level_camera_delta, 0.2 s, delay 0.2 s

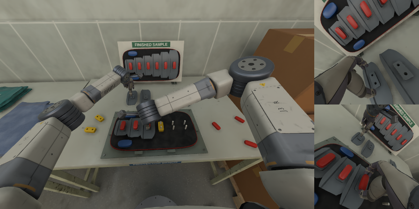R -48 461 341, 0 100 0, -4 0 100, 48, tips 15 14 124, 24 77 125, 6 76 125, -10 42 56, -22 42 51. L -191 471 635, 0 100 0, 10 0 -99, 72, tips 15 -3 125, 24 -90 125, 6 -90 125, -10 -40 66, -22 -39 60. Base. Head -4 44. Camera 536, 0 69 72, 100 0 0

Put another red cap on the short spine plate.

R500507502500500500485t501515498i499491499m500492498r500500500l501499501 L500500500500500500499t500500500i500500500m500500500r500500499l501500499 B500500500 E501500
